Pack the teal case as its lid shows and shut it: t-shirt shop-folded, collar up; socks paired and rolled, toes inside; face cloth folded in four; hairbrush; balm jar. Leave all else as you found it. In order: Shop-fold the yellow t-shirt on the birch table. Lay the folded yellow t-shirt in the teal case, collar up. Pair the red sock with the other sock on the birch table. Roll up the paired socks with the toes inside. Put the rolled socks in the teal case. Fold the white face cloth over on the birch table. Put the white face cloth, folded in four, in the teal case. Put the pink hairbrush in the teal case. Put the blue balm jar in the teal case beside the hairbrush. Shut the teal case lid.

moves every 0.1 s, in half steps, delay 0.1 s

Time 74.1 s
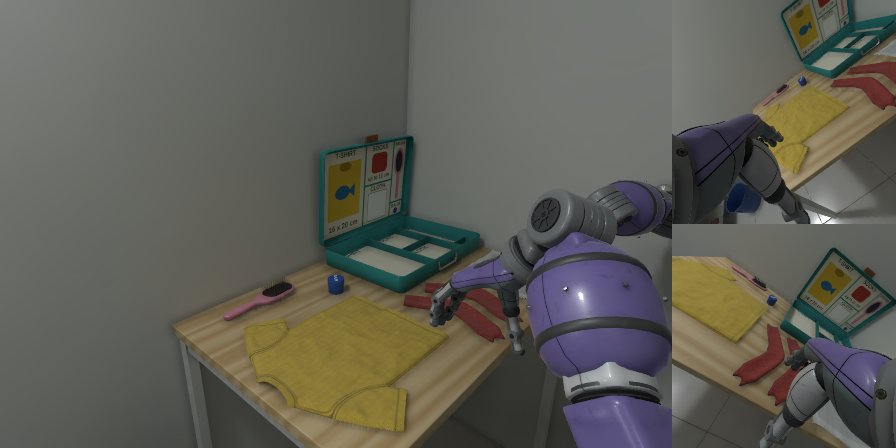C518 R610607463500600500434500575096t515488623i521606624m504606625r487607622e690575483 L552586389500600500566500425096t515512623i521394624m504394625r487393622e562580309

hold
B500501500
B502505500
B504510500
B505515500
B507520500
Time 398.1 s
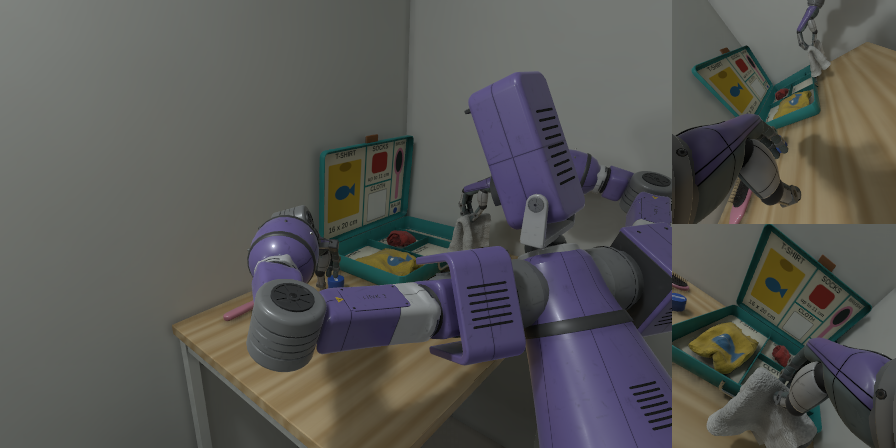C518 R600598556490599510432486572006t517539623i522559625m504559625r488554622e686567497 L494608477505599513465514407051t515486625i521420625m504420625r487420621e482573376

R481510524
R481512524
R480512526
R480514526501498498500
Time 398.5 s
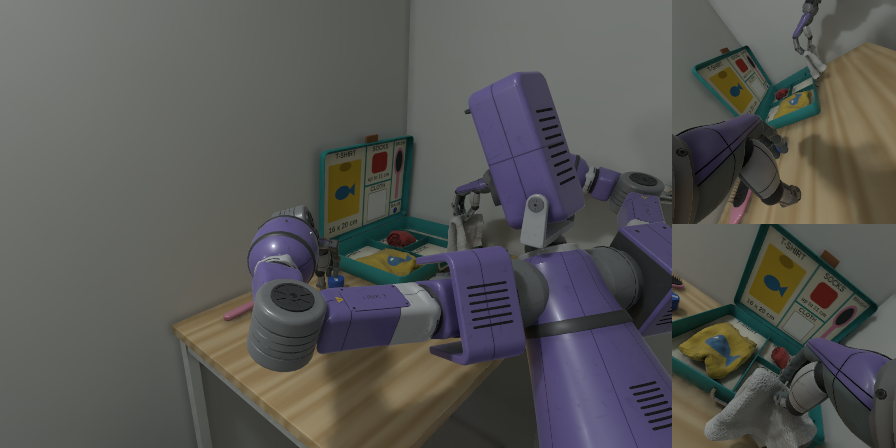C518 R596600561490599510432486572006t517539623i522559625m504559625r488554622e680569501 L494608477505599513465514407051t515486625i521420625m504420625r487420621e482573376

R480518526e470502516
R480520526498500499500e470502514
R480522526e470504514
R480524526499500497500
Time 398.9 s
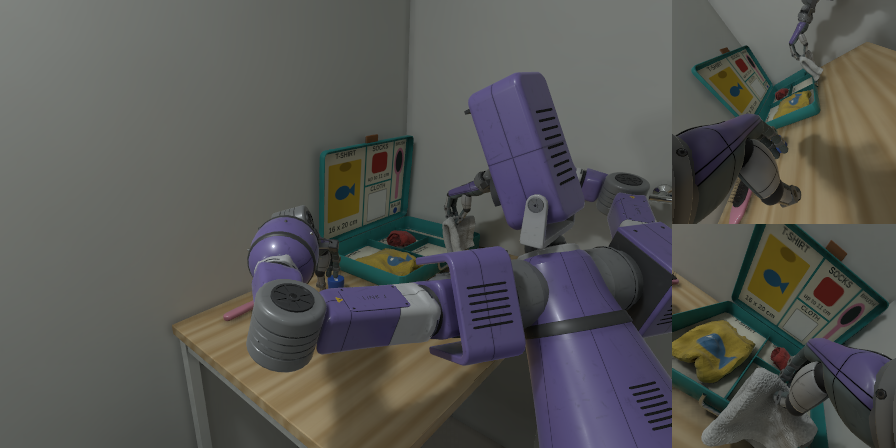C518 R592604567491599508431488572006t517539623i522559625m504559625r488554622e673569505 L494608477505599513465514407051t515486625i521420625m504420625r487420621e482573376

R481524524
R479526523498500499500
R480524521498502499500
R483522521
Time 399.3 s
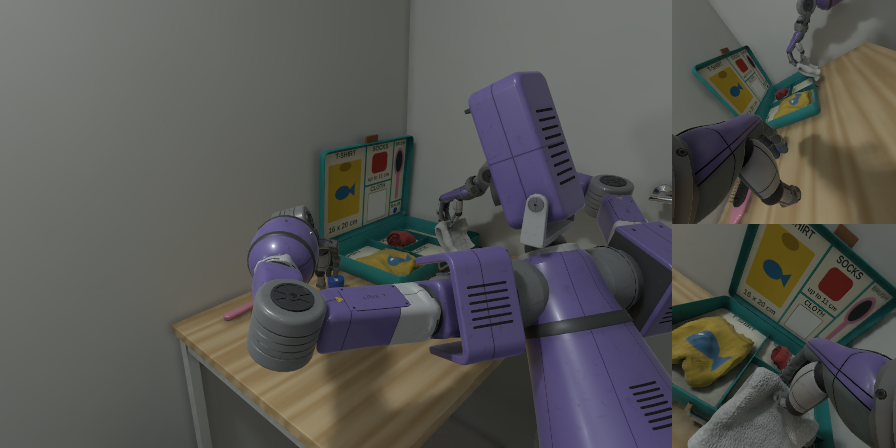C518 R588610572493599507431490572006t517539623i522559625m504559625r488554622e667572508 L494608477505599513465514407051t515486625i521420625m504420625r487420621e482573376

R483520521499500497500
R484518519
R482518518499500497500
R485516517499500497500
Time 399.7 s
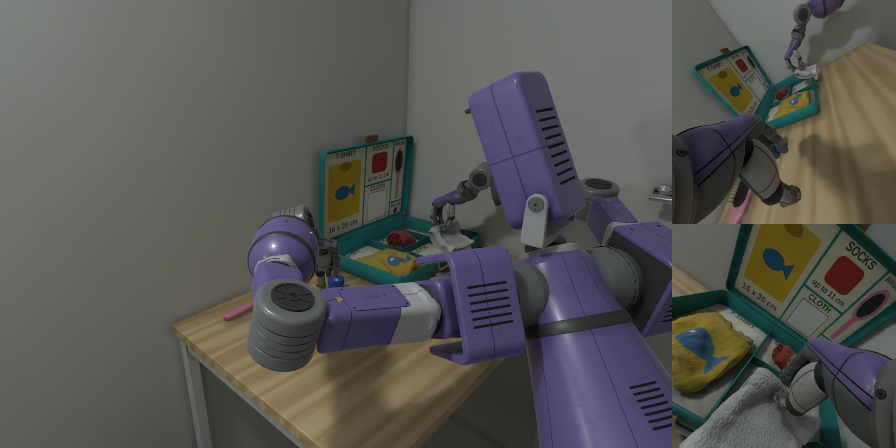C518 R584613576494600506431492572006t517539623i522559625m504559625r488554622e662573509 L494608477505599513465514407051t515486625i521420625m504420625r487420621e482573376

R487516516498500499500
R488516514498500499500
R487514512
R492508507
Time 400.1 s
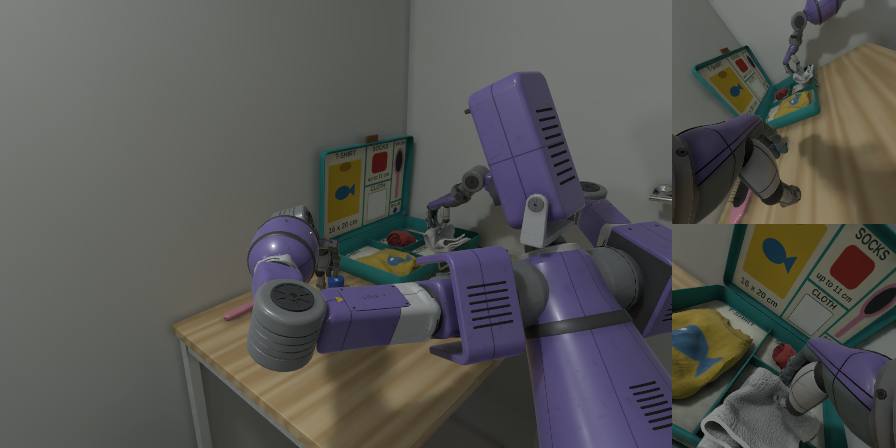C518 R581617580496600504431494572006t517538623i522559625m504559625r488554622e655576511 L494608477505599513465514407051t515486625i521420625m504420625r487420621e482573376

hold
hold
R500500500498500499500
hold
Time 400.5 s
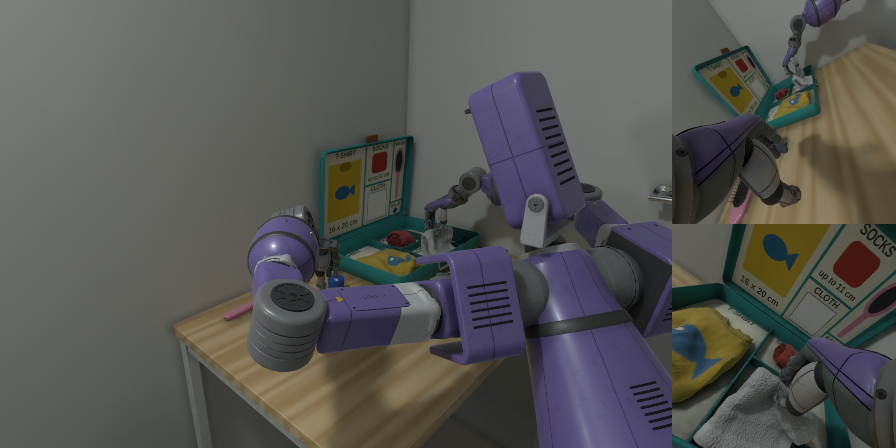C518 R580618581496600504431494572006t517538623i522559625m504559625r488554622e654576511 L494608477505599513465514407051t515486625i521420625m504420625r487420621e482573376

R500500500
hold
R497504505
R493510510
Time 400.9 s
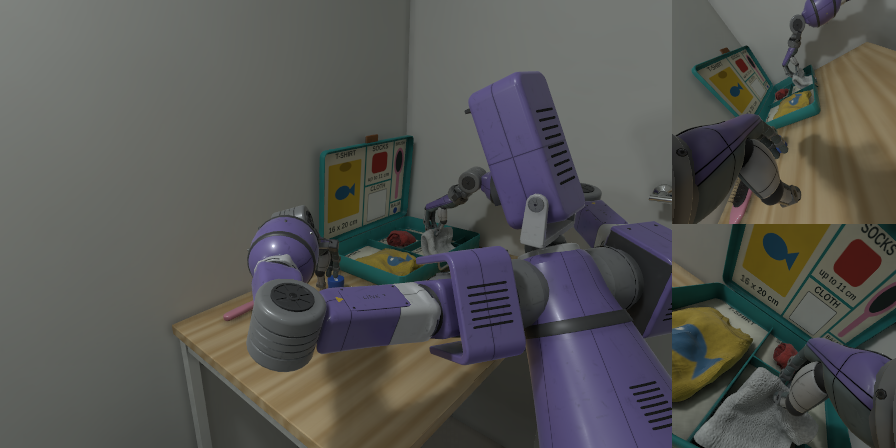C518 R580618581496600504431495572006t517538623i522559625m504559625r488554622e653576511 L494608477505599513465514407051t515486625i521420625m504420625r487420621e482573376

R489514513
R487514512499500497500
R487516513
R486516515
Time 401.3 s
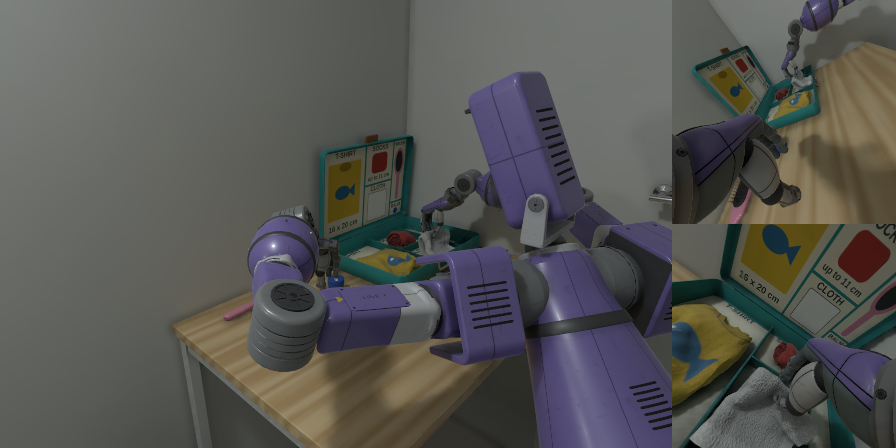C518 R578621583497600503431496572006t517538623i522559625m504559625r488554622e650578512 L494608477505599513465514407051t515486625i521420625m504420625r487420621e482573376

R487518516
R488520514500500500500
R487522512498500499500
R489520513
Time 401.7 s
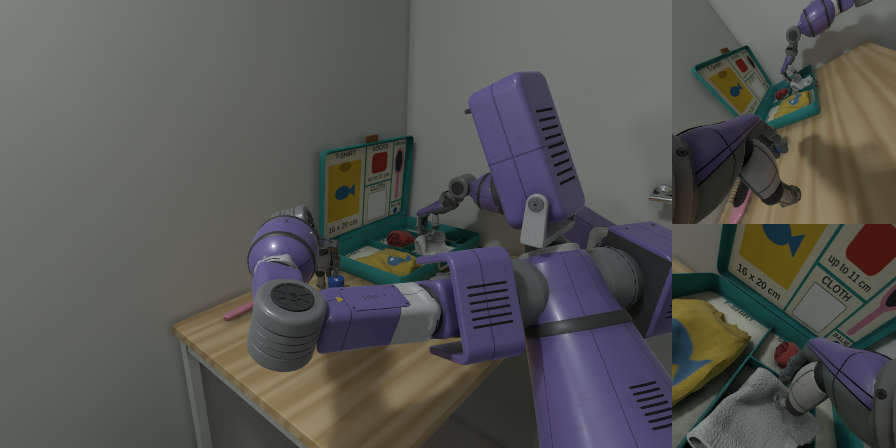C518 R575626587498600502431497572006t517538623i522559625m504559625r488554622e641581512 L494608477505599513465514407051t515486625i521420625m504420625r487420621e482573376

R490520511
R493520510501500498500
R494518508
R493514505498500499500
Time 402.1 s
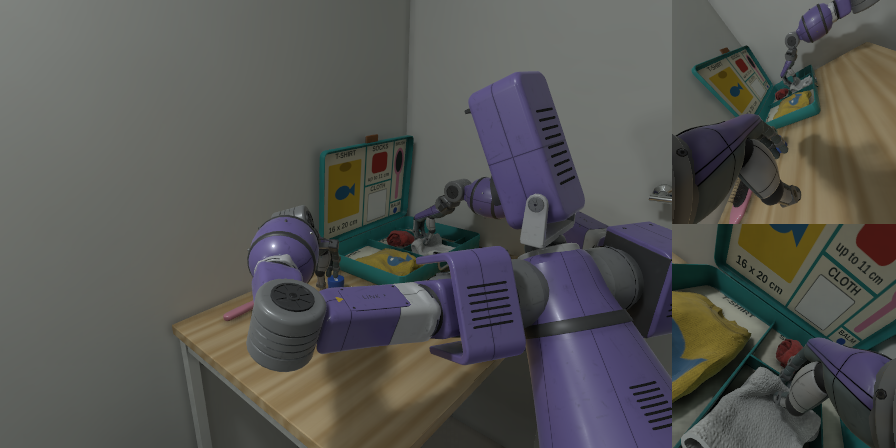C518 R574629589498600502431497572006t517538623i522559625m504559625r488554622e637583512 L494608477505599513465514407051t515486625i521420625m504420625r487420621e482573376

R496510504
hold
hold
hold
hold
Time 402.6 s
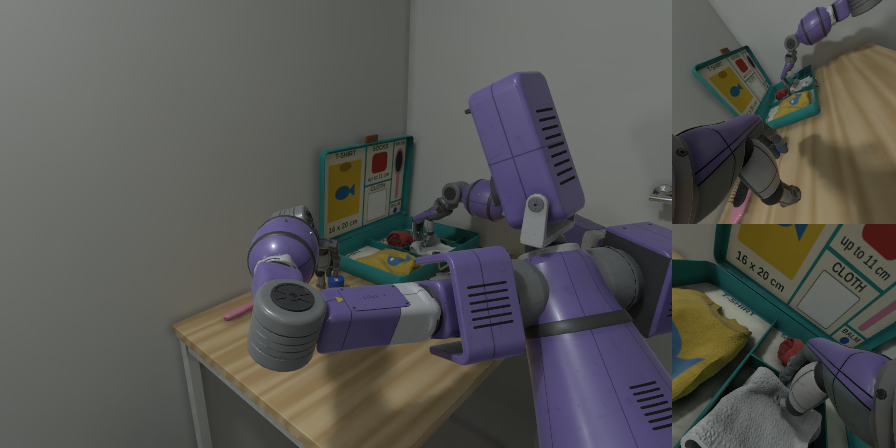C518 R573631589499600501431498572006t517538623i522559625m504559625r488554622e634585512 L494608477505599513465514407051t515486625i521420625m504420625r487420621e482573376

hold
R499502502t500515494i499488496m500495498
Rt500511496i499490497m500496499
Rt499510497i499491497
R499500502t499507498i499494498m500497499r500501500
R499498502t499500500i500499499m500500499r500505500
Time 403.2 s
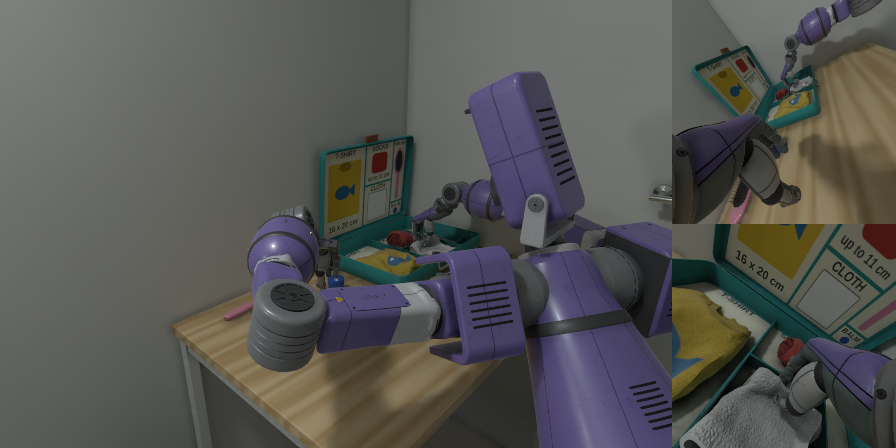C518 R573631590499600501431498572007t517537624i521559626m504559625r488554622e633585512 L494608477505599513465514407051t515486625i521420625m504420625r487420621e482573376

R497498501502500501500t498493501i500504500m500505500r500508499
R497494501t498495501i500502500m500502500r500506499
R500492500502500501500t499490500i500507500m500507500r500508500
R500488500502500501500t499496500i500502500m500502500r500503500
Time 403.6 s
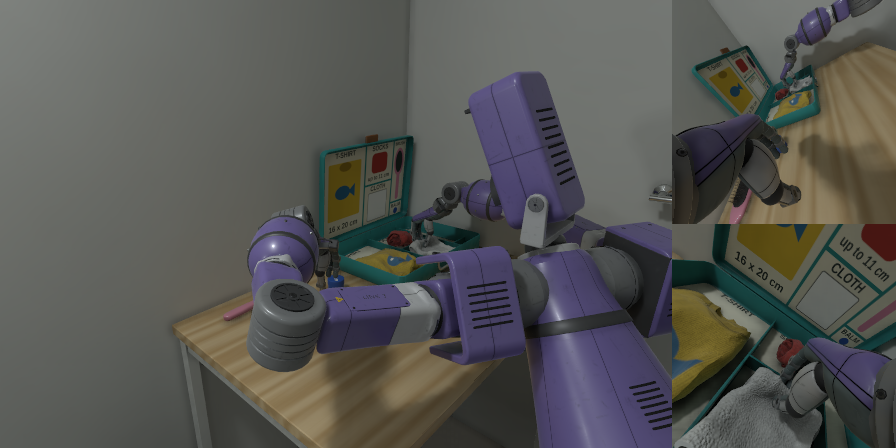C518 R572631590498600502431497572015t515532624i521562626m504562625r487561621e633585512 L494608477505599513465514407051t515486625i521420625m504420625r487420621e482573376

R503480499503500504500t500494500i500505500m500505500r500506500
R503472499504500504500t500499500i500502500m500502500r500503500e524482501
R504466497506500505500t500496500i500504500m500504500r500505500e528476503
R503462495504502504500t500499500i500502500m500502500r500501500
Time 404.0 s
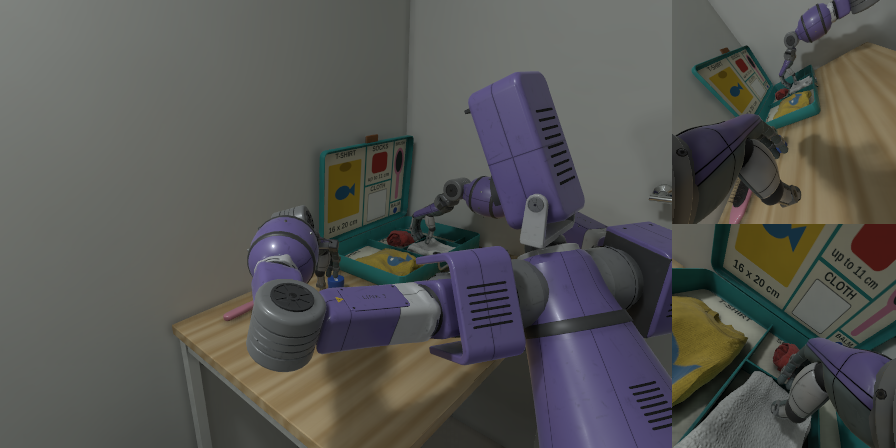C518 R573627590496600504431494572026t515526624i521567626m504567625r487568621e637582512 L494608477505599513465514407051t515486625i521420625m504420625r487420621e482573376

R505466494503504504500t500497500i500503500m500503500r500503500
R508470493503506504500
R512474490503506504500t500497500i500503500m500503500r500503500
R515476487504506502500
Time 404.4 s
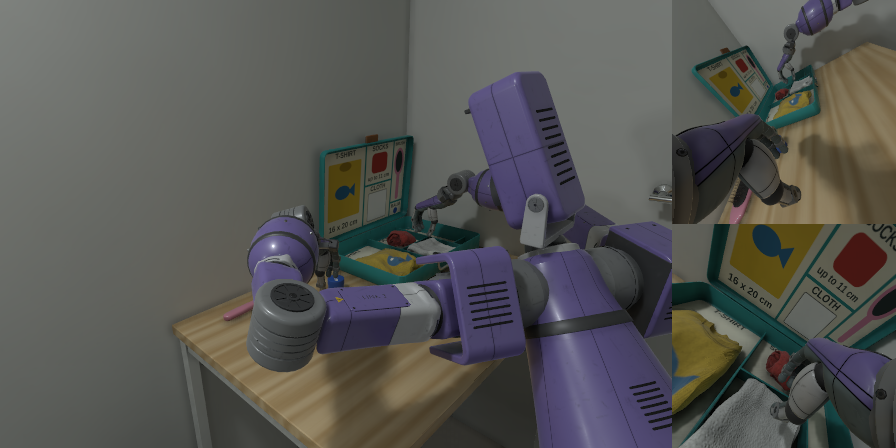C518 R574618588493599508434490574033t515523624i521571626m504571625r487572621e644577512 L494608477505599513465514407051t515486625i521420625m504420625r487420621e482573376

R515480483502504501500t500497500i500502500m500502500r500502500
R516482481501504503500i500502500m500502500
R518484482501506503500r500502500
R520484483t501498500i500502500m500502500r500502500
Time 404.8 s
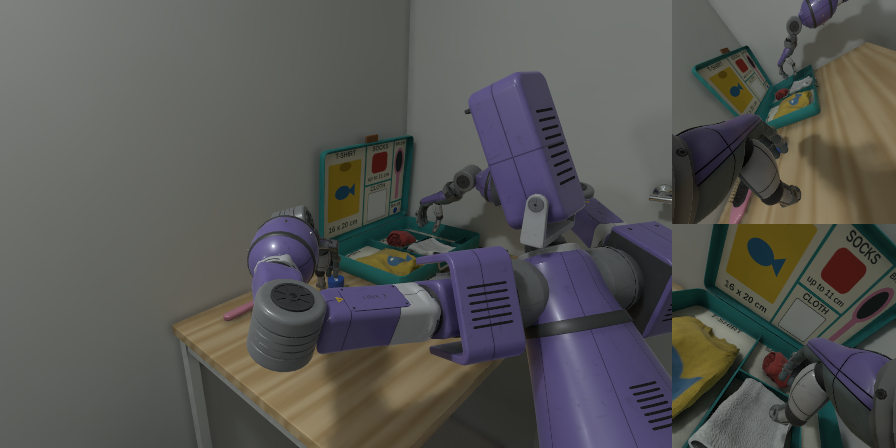C518 R577614585492599510437487576038t514520624i521574626m504574625r487574621e652574511 L494608477506599513465514407051t515486625i521420625m504420625r487420621e482573376

R520486483502504501500
R517490484502504501500
R510494489
hold
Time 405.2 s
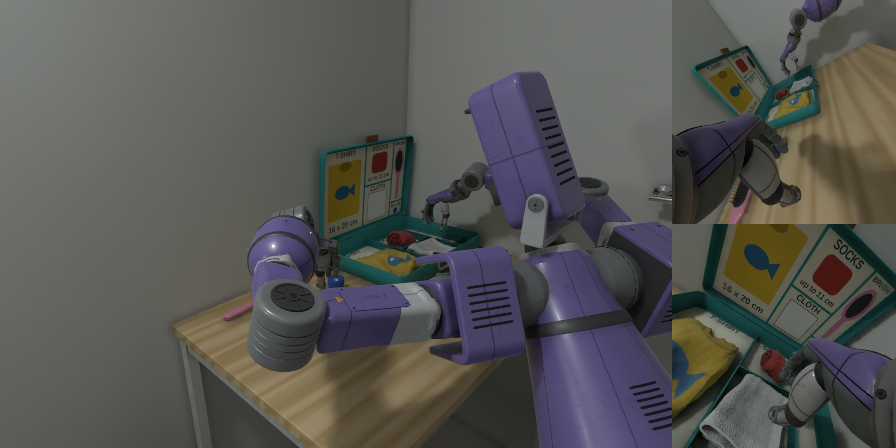C518 R581611581491599512439485578041t515519624i521575626m504575625r487576622e658572510 L494608477505599513465514407051t515486625i521420625m504420625r487420621e482573376

hold
hold
R495484488500504500500 L486502502497492501500t500501500i500499500m500499500r500499500
R488466474500508500500e502468492 L472502506493484501500t500502500i500498500m500498500r500498500
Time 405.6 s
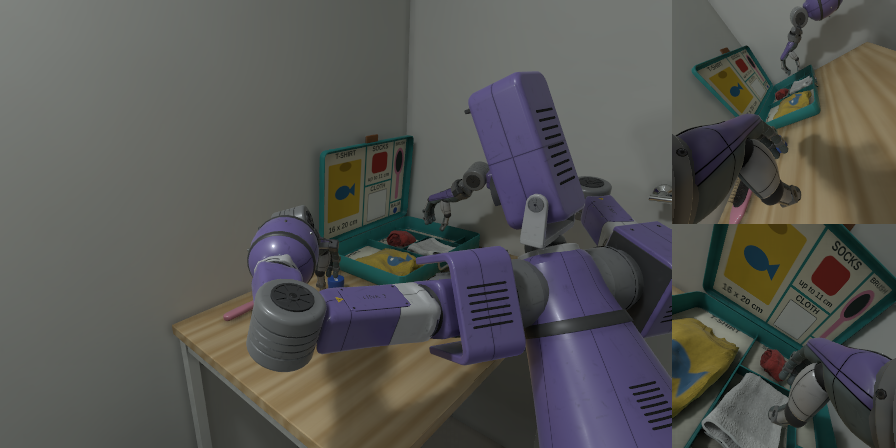C518 R581610580492599512440486579041t515519624i521575626m504575625r487576622e658571510 L493608477505599512467513407051t515486625i521420625m504420625r487419621e482572376

R483456467502510501500 L465502507493482501500
R481456466502512501500 L464504509493480501500t500502500m500498500r500498500
R479456465500512500500 L462506510493478501500
R478456464500512500500 L462506510491478500500i500498500
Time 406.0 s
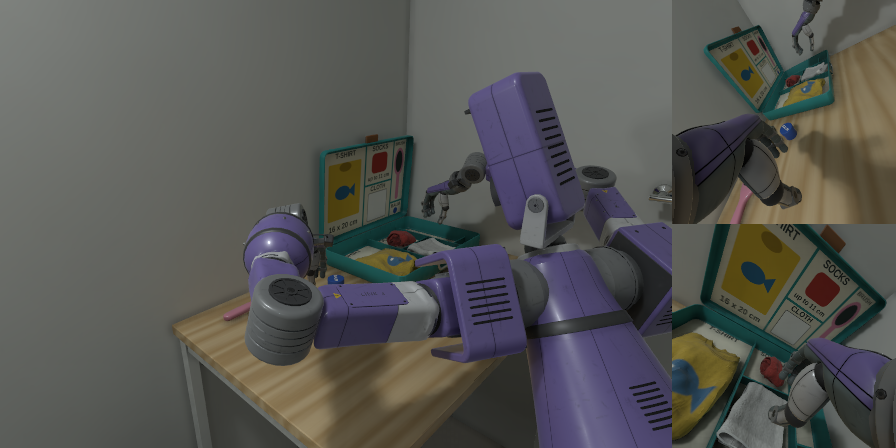C518 R578602574492599513446485583041t515519624i521575626m504575625r487576622e659565508 L486608479503600508479508403055t515488625i521418625m504418625r487417621e481572378

R476452459502512501500 L459508511490478502500t500501500r500499500
R475448456502512501500 L455510513490476502500t500502500i500498500m500498500r500498500
R473448455500514500500 L452510516490474502500
R471448452500514500500e474476494 L449512517490472502500t500502500i500498500m500498500r500498500
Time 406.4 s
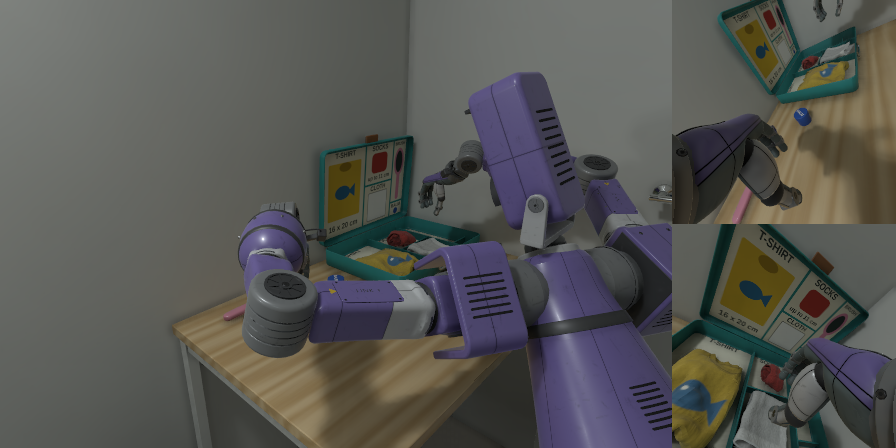C518 R572590564493599515456484588041t515519624i521575626m504575625r487576622e655556505 L476611481502600500499500400059t515490625i521416625m504416625r487415621e478573384

R467446450502514501500e472486497 L448514519490470502500
R467448450502516501500e464484495 L450514520488470501500t500502500m500498500
R464448446500516500500e458484495 L446516522488470501500r500499500
R463446445500516500500e449486495 L443518525489470499500i500499500
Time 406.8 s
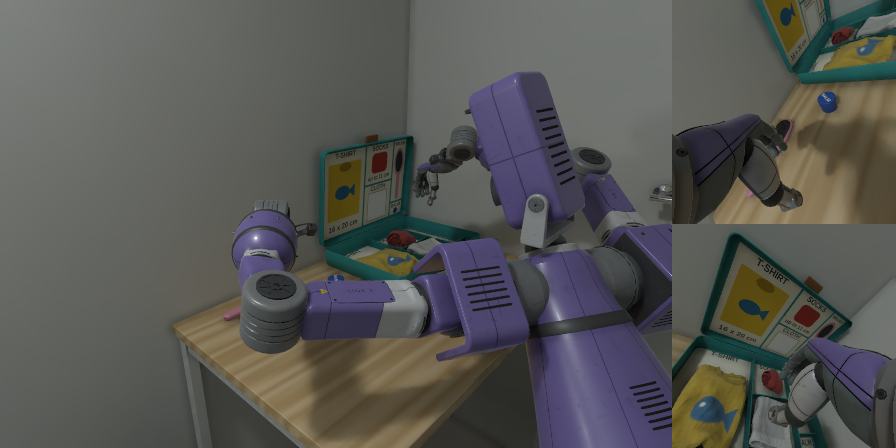C518 R565580555494598517465482592041t515519624i521575626m504575625r487576622e650554505 L466613485503600493518492402062t515492625i521415625m503415625r487414621e476576390

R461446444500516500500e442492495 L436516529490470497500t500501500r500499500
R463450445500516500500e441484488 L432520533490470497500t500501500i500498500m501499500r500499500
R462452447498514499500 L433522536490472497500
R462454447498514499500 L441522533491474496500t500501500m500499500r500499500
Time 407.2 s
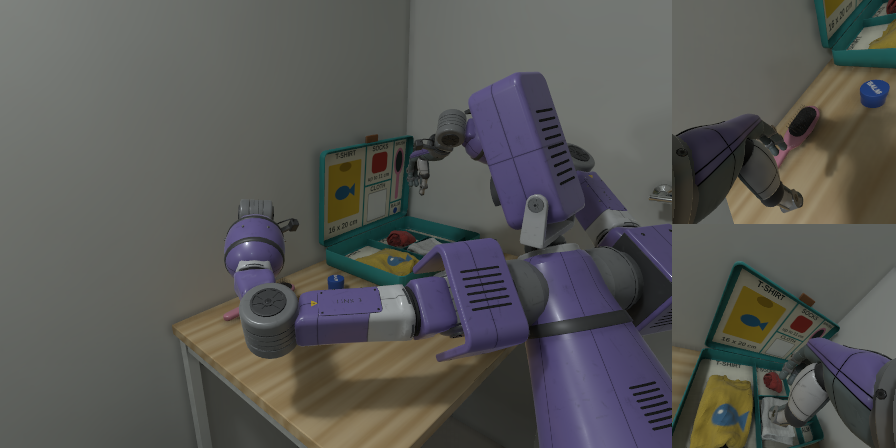C518 R557569543495598517476482595041t515519624i521575626m504575625r487576622e638551503 L452617491508599486540484410064t515493625i522413625m504414625r487413621e472589405

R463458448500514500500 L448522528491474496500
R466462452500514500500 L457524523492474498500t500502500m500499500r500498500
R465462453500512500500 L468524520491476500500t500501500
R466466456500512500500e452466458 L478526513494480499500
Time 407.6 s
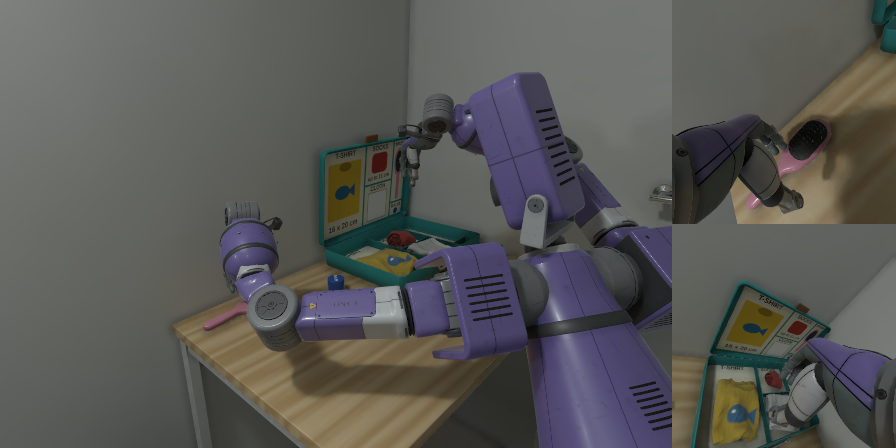C518 R549559532497599517486483598041t515519624i521575626m504575625r487576622e626544497 L442622497515597482556477421066t515494625i522413625m504413625r487412621e473597420

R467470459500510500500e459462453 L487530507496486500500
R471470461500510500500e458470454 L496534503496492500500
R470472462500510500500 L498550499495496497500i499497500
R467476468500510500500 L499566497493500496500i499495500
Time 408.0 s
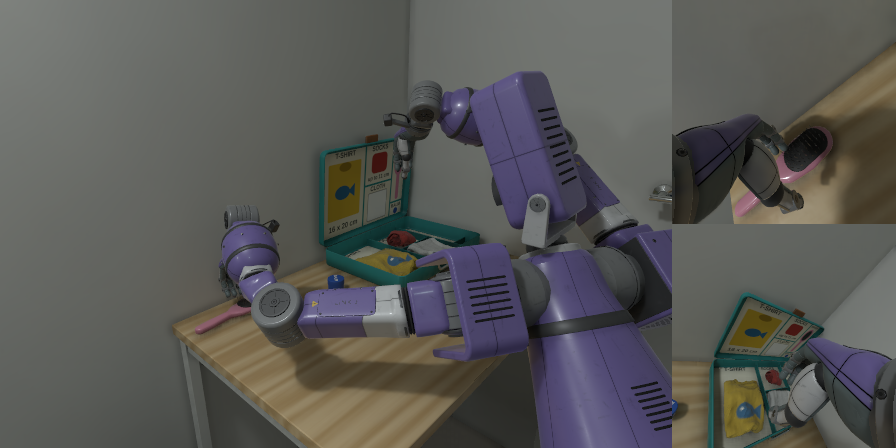C518 R542552522499599517495483598041t515519624i521575626m504575625r487576622e614536486 L440626499516597484564477426064t515494625i522418624m504412625r487411621e474599424

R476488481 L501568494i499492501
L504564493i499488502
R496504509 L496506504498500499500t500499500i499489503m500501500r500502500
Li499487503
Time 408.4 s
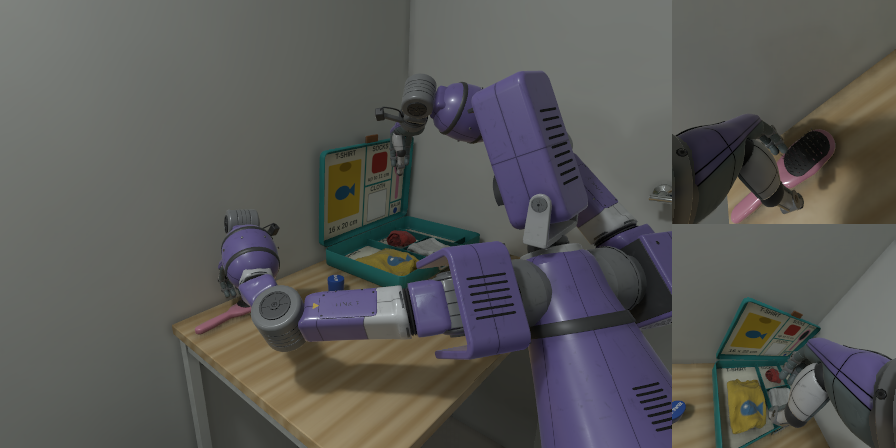C518 R540550520499599517498483598041t515519624i521575626m504575625r487576622e610535483 L439626500514598488564481426063t515494625i521420625m504413625r487412621e473599422

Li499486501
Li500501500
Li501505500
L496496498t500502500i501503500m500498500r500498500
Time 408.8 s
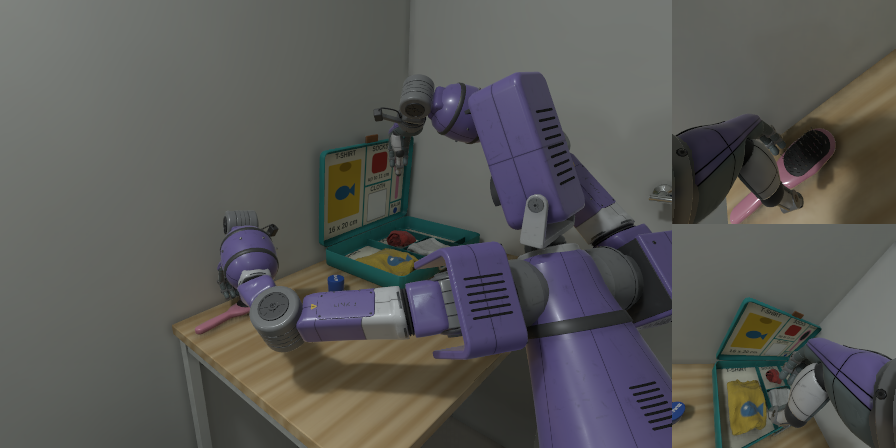C518 R540550520499599517497483598041t515519624i521575626m504575625r487576622e610535483 L439627500515598486564480426067t515493625i520410626m504413625r487413621e473600423

L490494493
L485490486498500499500
L480488481496500500500
L480490481494502499500m500499500r500499500
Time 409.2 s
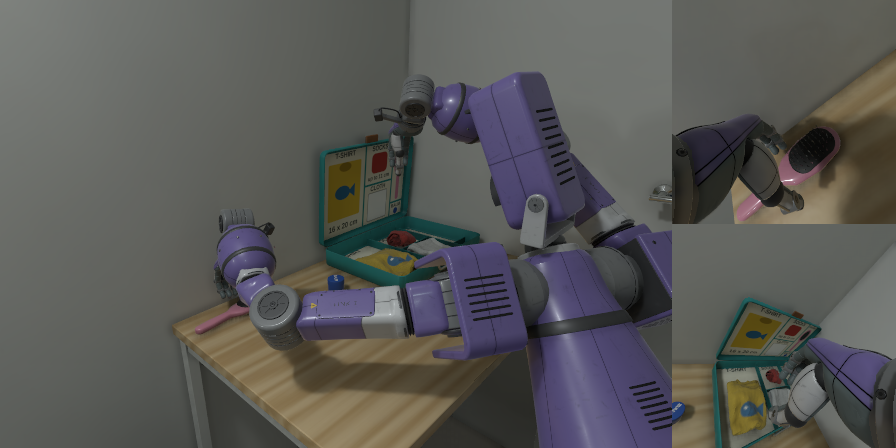C518 R539550520499599517497483598041t515519624i521575626m504575625r487576622e611535483 L436626497516598485564478426068t515495625i521411626m504411625r487411621e473598423

L479492480494502499500
L476496477t500501500i500499500
L474500471496500498500
L475504465496500498500t500501500i500499500m500499500r500499500
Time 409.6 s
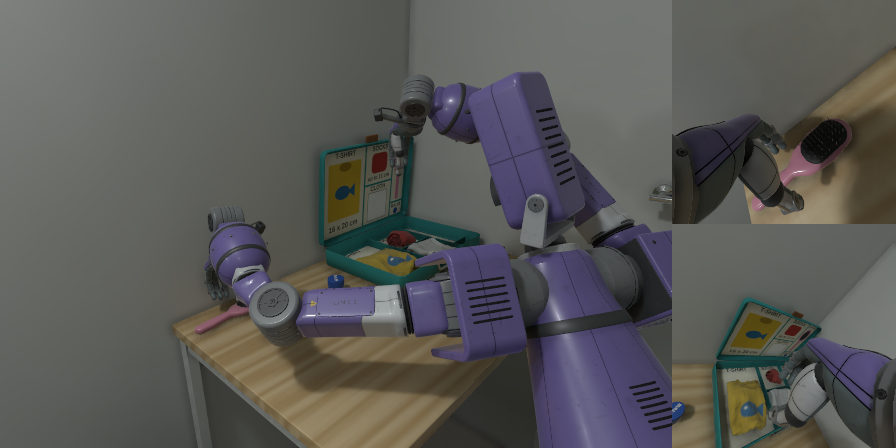C518 R539550520499599517497483598041t515519624i521575626m504575625r487576622e611535483 L431625493516597482563475426070t515495625i521411626m504411625r487410621e473597424

L478508464t500501500
L480510463498500499500t500501500i500499500m500499500r500499500
L486512470496500498500t500501500
L489514477
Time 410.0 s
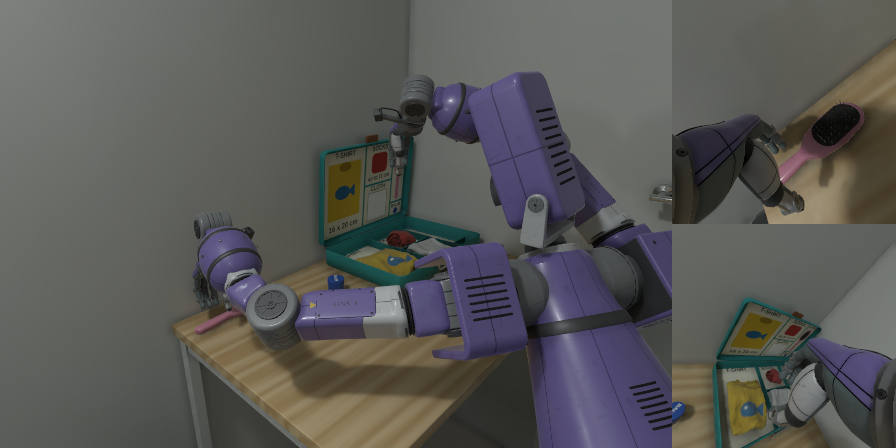C518 R539550520499599517497483598041t515519624i521575626m504575625r487576622e611535483 L426627485518596479563473427071t515496625i521410626m504410625r487409621e472596419

L494518486
L496522489
L497526492
L497526496
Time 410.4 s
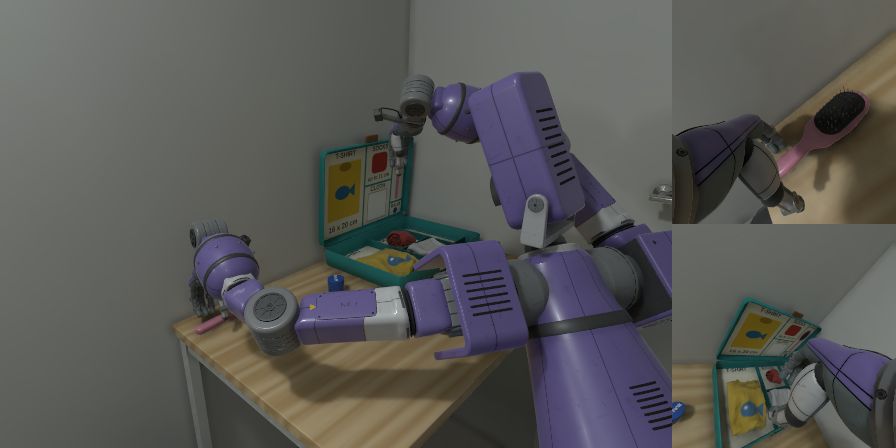C518 R539550520499599517497483598041t515519624i521575626m504575625r487576622e611535483 L425630482518596479563472427072t515497625i521410626m504410625r487409621e472596416

L498516499
hold
hold
L504500493501504498500
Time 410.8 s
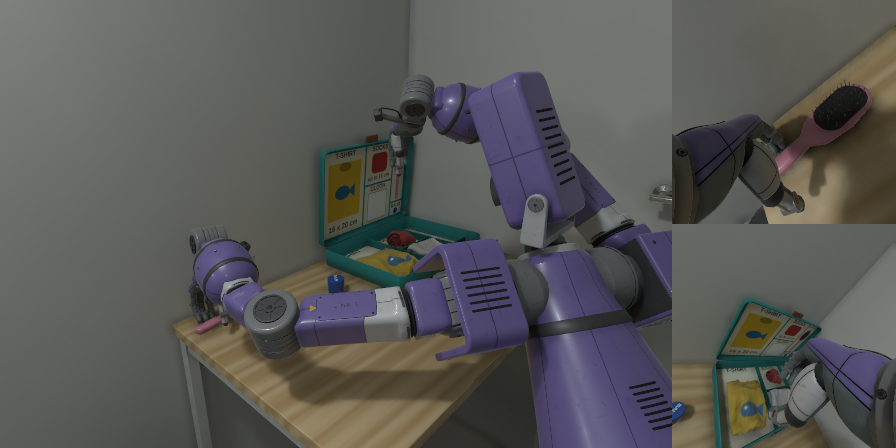C518 R539550520499599517497483598041t515519624i521575626m504575625r487576622e611535483 L425633482518596479563472427072t515497625i521410626m504410625r487409621e472597415

L507500486501510498500
L508500479500512500500
L511500483500512500500
L512500481500514500500
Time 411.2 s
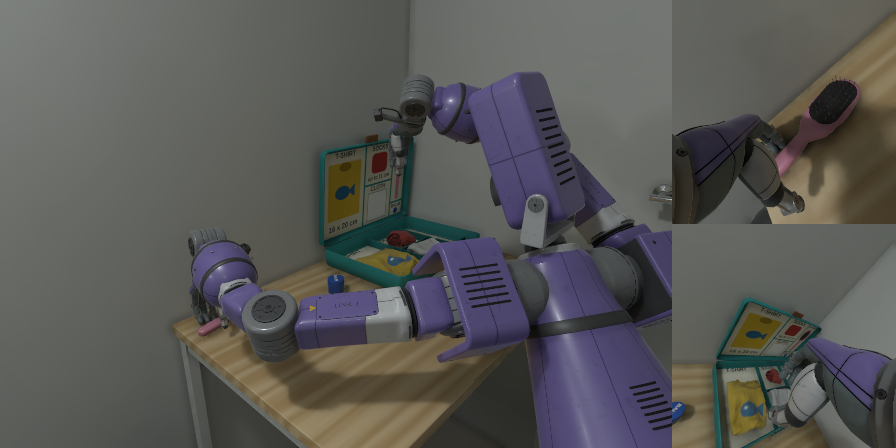C518 R539550520499599517497483598041t515519624i521575626m504575625r487576622e611535483 L427633478516596478556472422072t515497625i521410626m504410625r487409621e472594409

L513498482500514500500
L513498482500514500500
L516500481500516500500
L519500480498518499500
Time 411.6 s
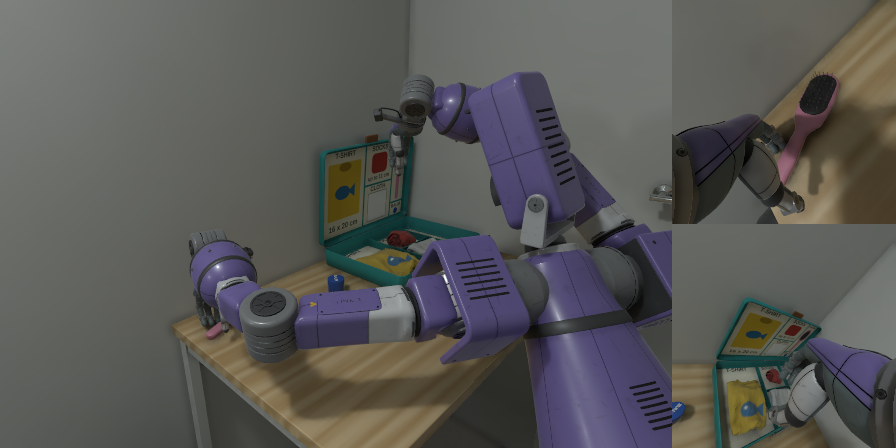C518 R539550520499599517497483598041t515519624i521575626m504575625r487576622e611535483 L430633474513596476547472416072t515497625i521410626m504410625r487409621e472589403

L521500481498518499500
L522500482501520498500
L524500483501520498500
L525500486500520500500
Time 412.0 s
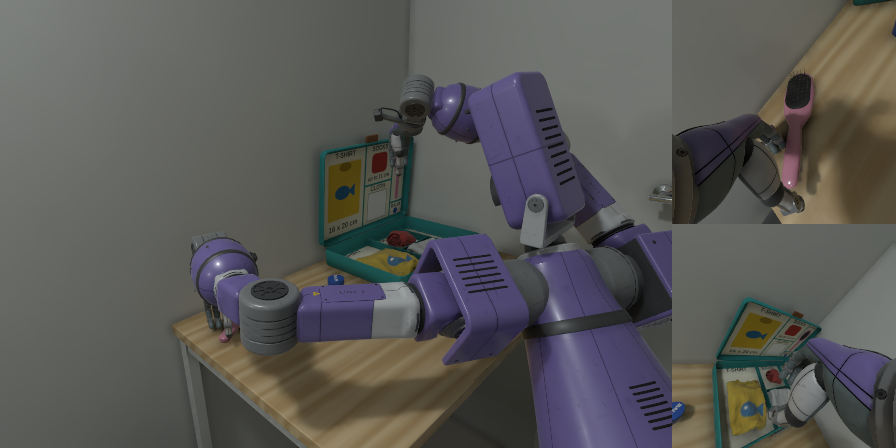C518 R539550520499599517497483598041t515519624i521575626m504575625r487576622e611535483 L434633471510596474536472411072t515497625i521410626m504410625r487409621e473583398

L527500487500520500500
L527500487500522500500
L528500489501522498500
L528500494501520498500
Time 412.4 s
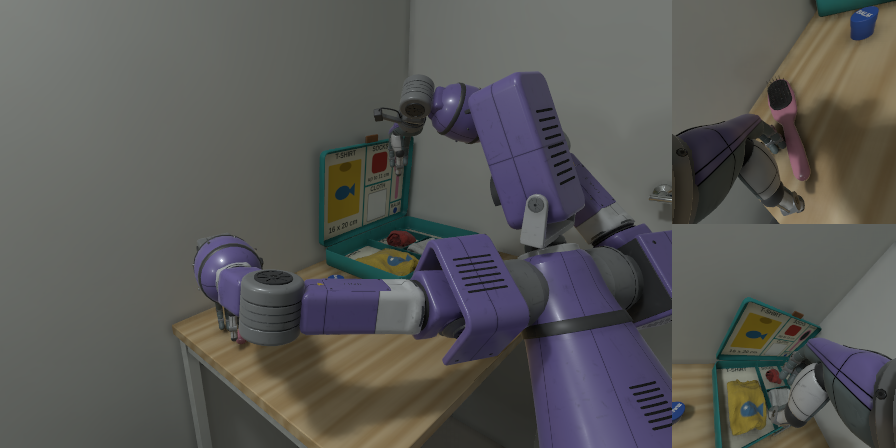C518 R539550520499599517497483598041t515519624i521575626m504575625r487576622e611535483 L439633468506596473522472406072t515497625i521410626m504410625r487409621e475576394

L526500497500520500500
L525498499500520500500
L525500499500518500500
L524500501500518500500
